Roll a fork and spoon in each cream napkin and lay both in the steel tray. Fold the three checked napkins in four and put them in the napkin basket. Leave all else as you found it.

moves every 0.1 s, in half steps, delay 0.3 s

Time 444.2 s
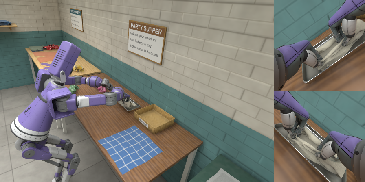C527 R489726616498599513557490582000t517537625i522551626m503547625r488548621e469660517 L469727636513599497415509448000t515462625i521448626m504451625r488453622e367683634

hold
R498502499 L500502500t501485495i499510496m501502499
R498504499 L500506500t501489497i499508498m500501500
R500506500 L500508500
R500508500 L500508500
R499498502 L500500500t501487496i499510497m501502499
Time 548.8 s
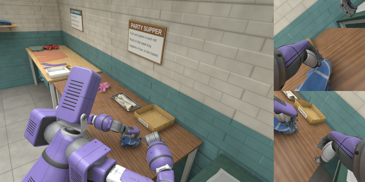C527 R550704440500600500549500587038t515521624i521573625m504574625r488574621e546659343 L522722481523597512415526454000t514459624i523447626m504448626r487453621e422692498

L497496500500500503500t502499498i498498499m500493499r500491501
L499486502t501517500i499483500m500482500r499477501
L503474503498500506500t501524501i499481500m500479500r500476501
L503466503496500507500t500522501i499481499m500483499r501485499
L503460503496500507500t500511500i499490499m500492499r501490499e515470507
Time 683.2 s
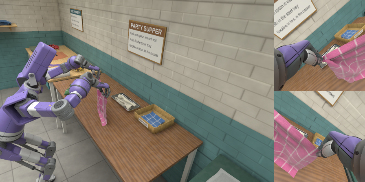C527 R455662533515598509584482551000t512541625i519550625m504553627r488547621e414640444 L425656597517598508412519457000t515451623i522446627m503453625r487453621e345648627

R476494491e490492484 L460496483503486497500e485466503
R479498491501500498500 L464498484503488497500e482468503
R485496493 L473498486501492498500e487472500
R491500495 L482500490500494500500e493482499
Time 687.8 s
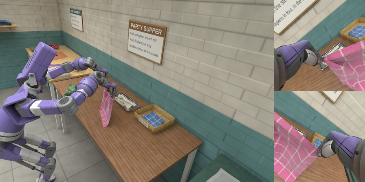C527 R469663539512599507584486552000t512541625i519550625m504553627r488547621e417640455 L443663604511599508417514446000t514451623i522446627m503454625r487453621e354644620

hold
hold
hold
hold
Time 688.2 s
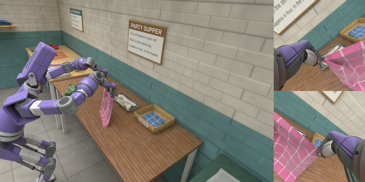C527 R469663539512599507584486552000t512541625i519550625m504553627r488547621e417640455 L443663605512599508417514446000t514451623i522446627m503454625r487453621e353644620

hold
R504492501501502498500 L502492501500502500500
R506484502e498486506 L505484504501504498500
R509476505501502498500 L507474504503508497500
R513470506503504497500 L509470505503512497500
R518468507501504496500 L513468506503514497500
R519468508501504496500 L515468507501514496500
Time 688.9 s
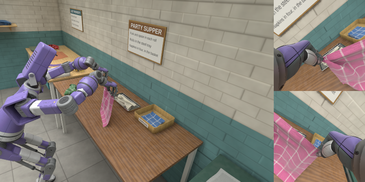C527 R470660539513599507585485551000t512541625i519550625m504553627r488547621e417638456 L444660605513599508415515449000t514451623i522446627m503454625r487453621e354643620

R522470511501506496500 L518470510501514496500
R524476509501506496500 L520476511503516497500
R524484509502504494500 L521482509504516495500
R525488510502504494500 L521488509504514495500
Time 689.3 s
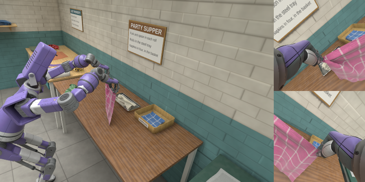C527 R475653541516598508586482547000t512541625i519550625m504553627r488547621e417635460 L447653606516598508411518458000t514451623i522447627m503453625r487453621e354642619

R527492512502504494500 L524494509502508494500
R528496513502502494500 L527496512502502494500
R531498513502500494500 L530498514502500494500e512496489
R531498513502500494500 L531498513502500494500e513496487
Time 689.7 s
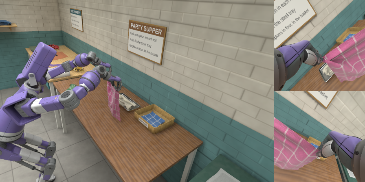C527 R480650543520598509587478544000t512541625i519550625m504553627r488547621e417635465 L452650608520598508408521467000t514451623i522447626m503453625r487453621e355641618

R528498513502500494500 L528498513502500494500e516496487
R527500512502500494500 L527500512502500494500e512502489
R522500508 L522500511e512498489
R515500507 L515500507
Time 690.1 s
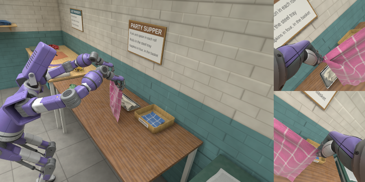C527 R486650546524597510586474544000t512541625i519550625m504553627r488547621e418635469 L458650611523597510409525468000t514451623i522447626m503453625r487453621e358641615

R507500504501500498500 L507498504501500498500
R502500501
hold
hold
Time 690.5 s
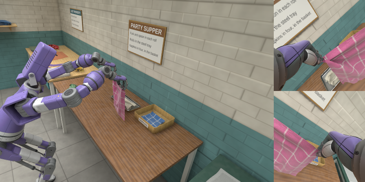C527 R490650548525596511586472544000t512541625i519550625m504553627r488547621e418635472 L462650613525596510409527468000t514451623i522447626m503453625r487453621e360640613

hold
hold
hold
hold
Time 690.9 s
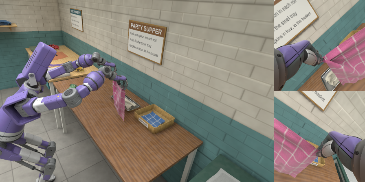C527 R490650548526596511586472544000t512541625i519550625m504553627r488547621e418636472 L462650613525596511409527468000t514451623i522447626m503453625r487453621e360641613

hold
hold
hold
hold
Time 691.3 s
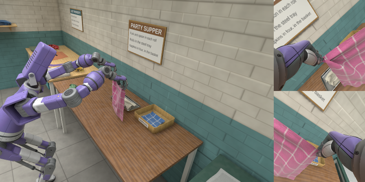C527 R490650548526596511586472544000t512541625i519550625m504553627r488547621e418636472 L462650613525596511409527468000t514451623i522447626m503453625r487453621e360641613

hold
hold
hold
hold
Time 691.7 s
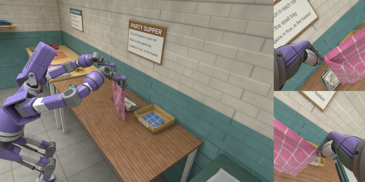C527 R490650548526596511586472544000t512541625i519550625m504553627r488547621e418636472 L462650613525596511409527468000t514451623i522447626m503453625r487453621e360641613

hold
hold
hold
hold
